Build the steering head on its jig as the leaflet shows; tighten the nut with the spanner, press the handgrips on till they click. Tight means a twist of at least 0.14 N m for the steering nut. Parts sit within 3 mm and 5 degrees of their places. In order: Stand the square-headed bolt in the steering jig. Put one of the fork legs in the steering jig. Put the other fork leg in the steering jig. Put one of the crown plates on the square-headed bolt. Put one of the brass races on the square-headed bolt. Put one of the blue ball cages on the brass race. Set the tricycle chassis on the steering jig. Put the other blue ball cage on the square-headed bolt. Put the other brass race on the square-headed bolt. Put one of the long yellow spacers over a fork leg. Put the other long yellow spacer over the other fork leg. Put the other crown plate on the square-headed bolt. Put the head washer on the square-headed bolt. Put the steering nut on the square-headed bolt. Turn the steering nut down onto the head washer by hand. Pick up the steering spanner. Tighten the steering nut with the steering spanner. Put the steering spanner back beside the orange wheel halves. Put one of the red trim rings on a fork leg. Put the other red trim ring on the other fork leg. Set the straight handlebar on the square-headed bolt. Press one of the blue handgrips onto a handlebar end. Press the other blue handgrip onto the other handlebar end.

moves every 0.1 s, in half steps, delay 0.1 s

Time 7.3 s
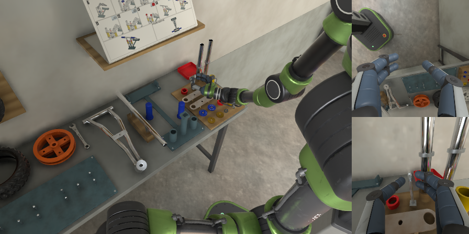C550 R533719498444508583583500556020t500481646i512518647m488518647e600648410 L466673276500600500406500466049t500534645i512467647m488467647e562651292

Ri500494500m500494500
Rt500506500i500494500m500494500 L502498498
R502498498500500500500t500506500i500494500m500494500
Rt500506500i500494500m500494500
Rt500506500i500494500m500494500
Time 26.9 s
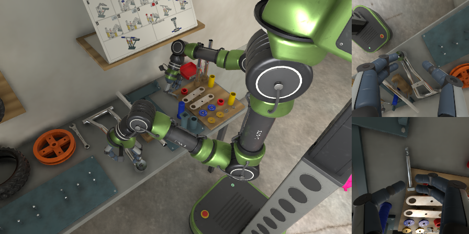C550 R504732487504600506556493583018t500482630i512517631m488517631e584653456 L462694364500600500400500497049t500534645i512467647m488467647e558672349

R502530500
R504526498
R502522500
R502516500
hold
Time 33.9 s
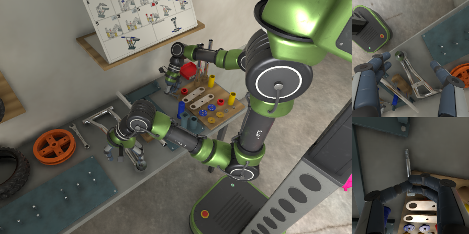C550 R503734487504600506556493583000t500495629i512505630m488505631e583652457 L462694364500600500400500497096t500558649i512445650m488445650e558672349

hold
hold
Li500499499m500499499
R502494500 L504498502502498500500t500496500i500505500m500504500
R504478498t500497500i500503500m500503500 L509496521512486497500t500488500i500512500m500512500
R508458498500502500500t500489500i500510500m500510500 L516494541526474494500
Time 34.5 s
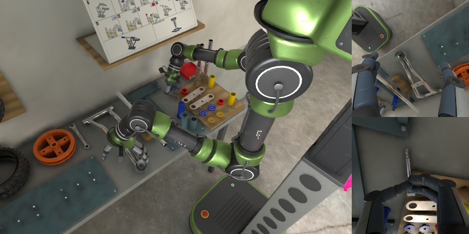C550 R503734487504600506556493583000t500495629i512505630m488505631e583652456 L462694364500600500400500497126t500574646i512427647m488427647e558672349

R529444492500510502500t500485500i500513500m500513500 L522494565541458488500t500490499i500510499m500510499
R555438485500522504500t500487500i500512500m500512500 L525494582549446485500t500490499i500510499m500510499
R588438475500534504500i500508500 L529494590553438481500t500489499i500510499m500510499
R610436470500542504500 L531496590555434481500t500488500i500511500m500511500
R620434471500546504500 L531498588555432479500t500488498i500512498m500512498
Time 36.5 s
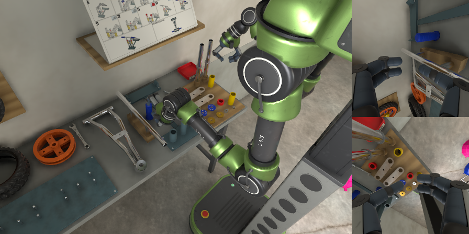C550 R566687496503600500600497503024t500479629i512520630m488520630e627671435 L481699428446550567525586456031t500525629i512477630m488477630e566670337

L524524573532424462500
L524524573530424462500
L524526573528426460500
L524528573526426457500
L522528573525426455500
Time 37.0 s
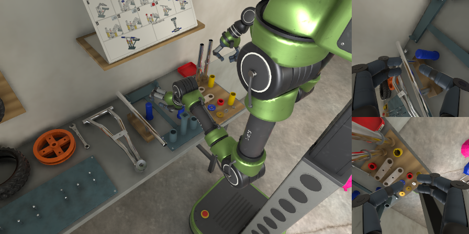C550 R567687496504600500600496502024t500479629i512520630m488520630e627671435 L485704443428554544560580498031t500525630i512477630m488477630e556672344

L522530573525426455500
L522530573523426453500
L522532575523426453500
L520534575521428451500
L520536575521428451500
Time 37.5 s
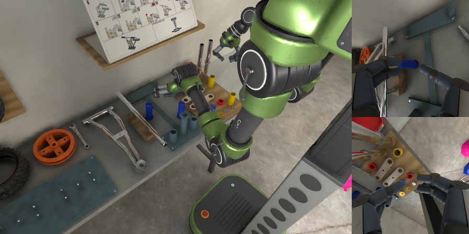C550 R567687496504600500600496502024t500479629i512520630m488520630e627671435 L489711458432572517570556545031t500525630i512477630m488477630e548671362

L520536575519428449500
L520538575517428449500
L520540575517430447500
L518542575517430445500
L518544577515432445500
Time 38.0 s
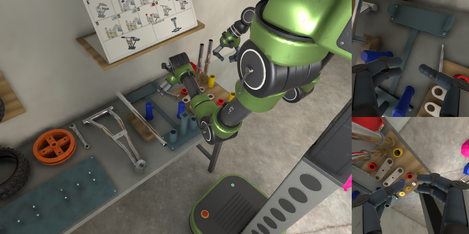C550 R567687496504600500600496502024t500479629i512520630m488520630e627672435 L493720473458591498551526582031t500525630i512477630m488477630e541666380

L518544575513434445500
L516540565513444453500
L513530549510456463500
L508518529507472476500
hold
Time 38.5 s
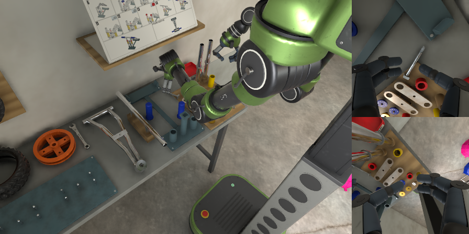C550 R567687496504600500600496502024t500479629i512520630m488520630e627672434 L498729488494600495516506599031t500525630i512477630m488477630e533658395

hold
hold
L500500498
hold
hold
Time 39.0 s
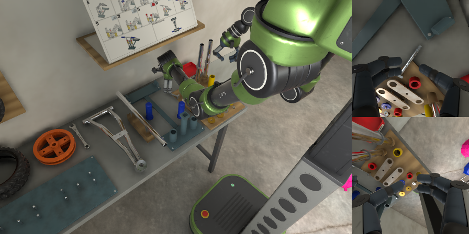C550 R567687496504600500600496502024t500479629i512520630m488520630e627672434 L498730490500600497510503599031t500525630i512477630m488477630e532657397

R500498498
hold
R498498496
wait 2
R500498498
hold
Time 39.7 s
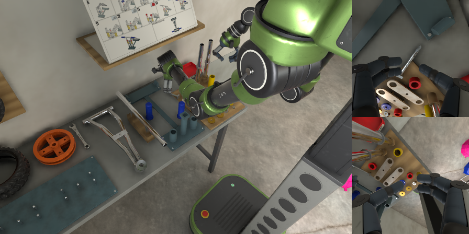C550 R566687496504600500600496502024t500479629i512520630m488520630e627672434 L498730490500600497510503599031t500525630i512477630m488477630e532657397

hold
Rt500498502i500502502m500502502
Rt500486512i500513511m500513511
Rt500466517i500533517m500533517
Rt500455514i500542514m500541514
Rt500462505i500536506m500536506
hold
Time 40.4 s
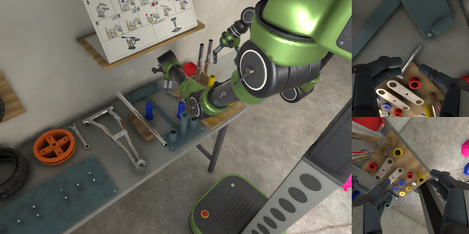C550 R566687496504600500600496502098t500441648i512556648m488556648e627671435 L498730490500600497510503599031t500525630i512477630m488477630e532657397

Rt500490498i500513498m500513498
hold
Ri500504499
Rt500509500i500491500m500492500 L500508498
Rt500512500i500488500m500488500 L500524498
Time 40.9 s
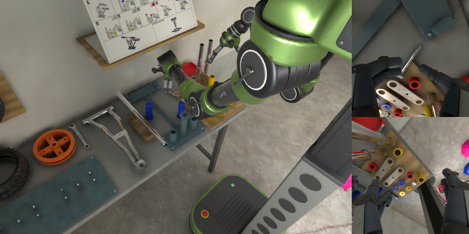C550 R566687496504600500600496502126t500425645i512573647m488573647e627671435 L498730490500600497510503599031t500525630i512477630m488477630e532657397

Rt500511500i500489500m500489500 L498540498
Rt500511499i500490499m500490499 L498552498
Rt500511500i500490500m500490500 L496550496
Rt500511500i500489500m500489500 L495540490
Rt500512500i500489500m500489500 L491526483500496500500
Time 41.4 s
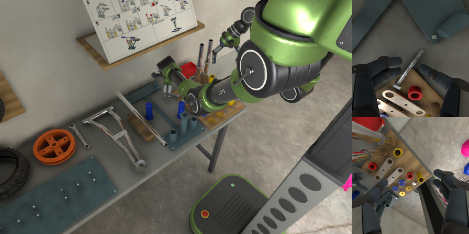C550 R566687496504600500600496502093t500444646i512555647m488555647e627672435 L498739490500600496510504599031t500525630i512477630m488477630e531655399

Rt500512500i500489500m500489500 L489512479502490500500
Rt500511500i500489500m500489500 L489502475502486500500
Rt500512500i500489500m500488500 L490500471500482500500
Rt500512500i500488500m500488500 L490498469500480500500
Rt500512500i500488500m500488500 L492498469500480500500
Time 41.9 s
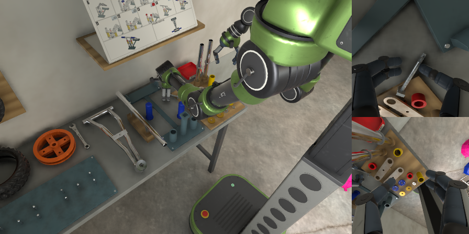C550 R566687496504600500600496502059t500462646i512538647m488538647e627672435 L495741485500600497502503600031t500525630i512477630m488477630e531657396

Rt500501500i500499500m500499500 L494498470500480500500
Rt500505499i500496499m500496499 L498498470500480500500
Rt500504500i500496500m500496500 L500498470500482500500
Rt500503499i500497499m500497499 L502500470500482500500
Rt500505499i500495499m500495499 L504498472500482500500t500495500i500505500m500505500
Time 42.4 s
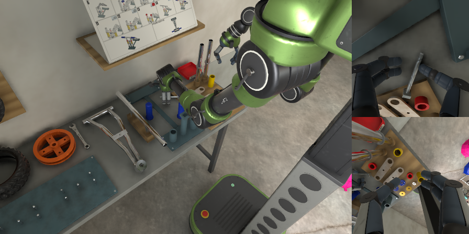C550 R566687496504600500600496502041t500471645i512529647m488529647e627671435 L494741480501600497488503599031t500525630i512477630m488477630e533661390

Rt500501500i500499500m500499500 L507498478500484500500
Rt500504500i500497500m500497500 L513496489500488500500t500495500
Rt500499501i500499501m500499501 L520498501502492496500t500497499i500501500
Rt500502500i500498500m500498500 L525498509505496490500t500493496i500505498m500505498
Rt500499500i500499500m500500501 L527496514507498486500t500498499i500501500m500501500
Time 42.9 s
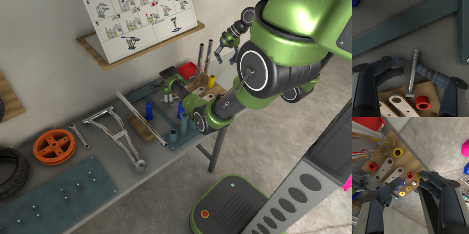C550 R566687496504600500600496502035t500474645i512526647m488526647e627671435 L497741477502600497479503598021t500519629i512481630m488481630e536663386

Rt500499500 L527496516509500484500t500495498i500504499m500503499
L527496514509500484500t500503502i500499501m500499501
Rm500500499 L521496511507500486500
Rm500500499
hold
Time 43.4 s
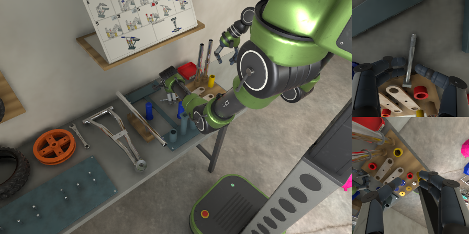C550 R566687496504600500600496502035t500473645i512526646m488526647e627671435 L502740480512599502479500598018t500518629i512483630m488483630e536663386

hold
hold
L502500494502504500500
L504502492502508500500
L504502492
hold
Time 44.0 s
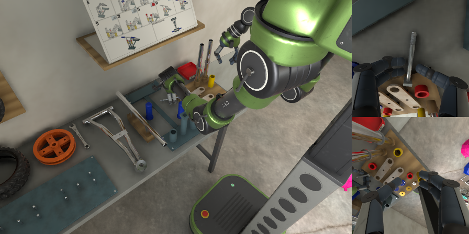C550 R566687496504600500600496502036t500473645i512526646m488526646e627671435 L503741480513599503481499598019t500519629i512483630m488483630e536663386

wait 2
Lt500496500i500504500m500504500
L500498496t500495500i500505500
Lt500495500m500505500
Lt500495500i500505500m500505500
Lt500495500i500505500m500505500
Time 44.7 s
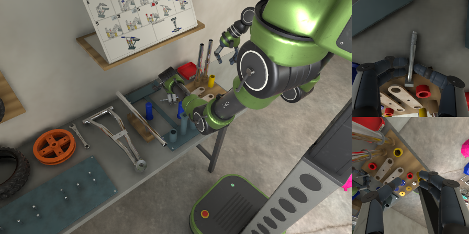C550 R566687496504600500600496502036t500473645i512526646m488526646e627671435 L503741480513599503482499598011t500514629i512487630m488486630e536663386

Lt500495500i500505500m500505500
Lt500499500i500501500m500501500
Lt500498498i500501499m500501499
Lt500496497i500502498m500502498
hold
Li500503498m500503498
hold
Lm500503499
